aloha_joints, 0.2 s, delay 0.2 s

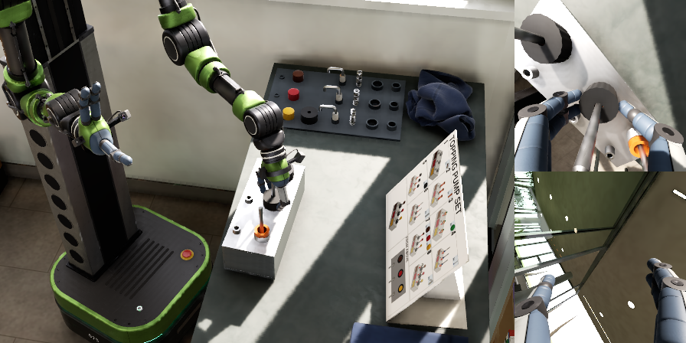R joints 21 -18 142 3 -30 -3, 491 -375 628, 68 -24 69, -65 24 72, 126, tips 0 -75 146, 12 74 147, -12 74 147. L joints -21 22 69 5 -58 171, 605 11 138, -10 6 -99, 87 -48 -12, 51, tips 0 34 145, 12 -34 147, -12 -34 147. Torso joints 791. Base. Camera 1312 -1075 1551, -40 58 -71, 84 55 -3
[-0.371, 0.389, 1.200, 0.085, -1.012, 2.984, 0.40, 0.000, 0.034, 0.145, 0.012, -0.034, 0.147, -0.012, -0.034, 0.147, 0.373, -0.310, 2.475, 0.051, -0.524, -0.046, 1.00, 0.000, -0.075, 0.146, 0.012, 0.074, 0.147, -0.012, 0.074, 0.147, 0.791, 0.000, 0.000, 0.000]

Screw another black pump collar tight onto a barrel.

[-0.347, 0.399, 1.182, 0.281, -1.064, 2.609, 0.26, 0.000, 0.024, 0.143, 0.012, -0.025, 0.145, -0.012, -0.025, 0.145, 0.372, -0.309, 2.474, 0.050, -0.524, -0.045, 1.00, 0.000, -0.075, 0.146, 0.012, 0.074, 0.147, -0.012, 0.074, 0.147, 0.791, 0.000, 0.000, 0.000]
